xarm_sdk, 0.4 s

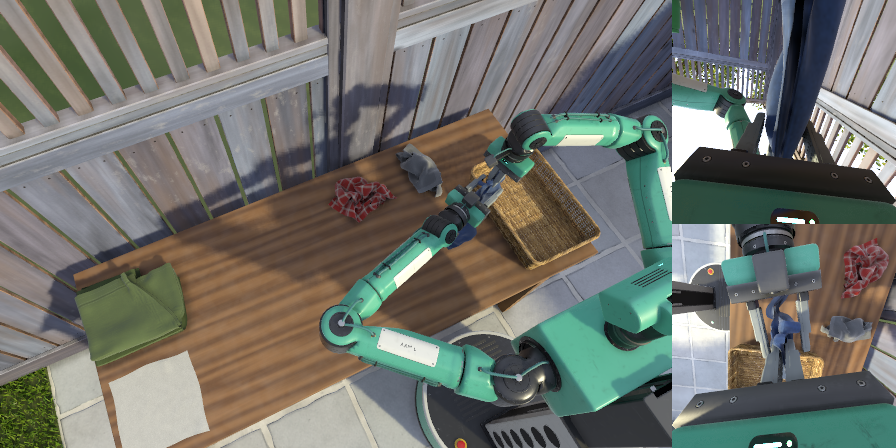R 525 5 1232, -1 14 -99, 95 30 4, 5. L 529 0 1195, 29 -96 -1, 96 29 -1, 50. Base. Camera 119 675 2326, 39 -19 -90, -43 -90 1
right.set_servo_cartesian([525.5, 5.1, 1231.8, 177.9, -7.9, 107.8])
right.set_gripper_position(42)
left.set_servo_cartesian([528.7, -0.5, 1195.4, -150.3, 89.3, 136.6])
left.set_gripper_position(388)
base.move(0.0, 0.0, 0.0)

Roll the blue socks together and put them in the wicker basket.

right.set_servo_cartesian([525.8, 3.1, 1231.9, 177.9, -7.9, 107.9])
right.set_gripper_position(37)
left.set_servo_cartesian([528.7, -0.6, 1195.4, -151.9, 89.3, 135.0])
